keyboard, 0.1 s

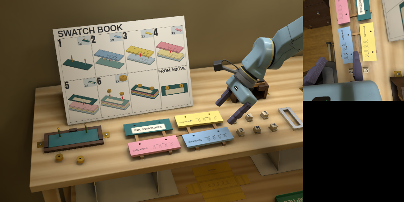R 205 653 826, -61 78 -16, -26 -1 96, 72. Base. Camera 763, 0 62 79, 100 0 0

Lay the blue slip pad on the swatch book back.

> a2 f8 s1 x7
